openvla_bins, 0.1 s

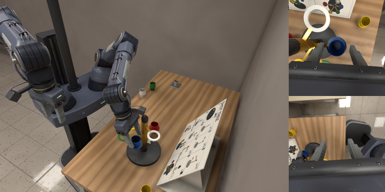R -307 69 647, -3 79 62, -89 -30 34, 54. L -39 180 794, 31 84 45, -43 55 -71, 64. Base. Camera 816, 2 -79 -61

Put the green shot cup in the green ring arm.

128 128 128 128 128 128 124 124 118 130 128 126 128 149 128 128 128
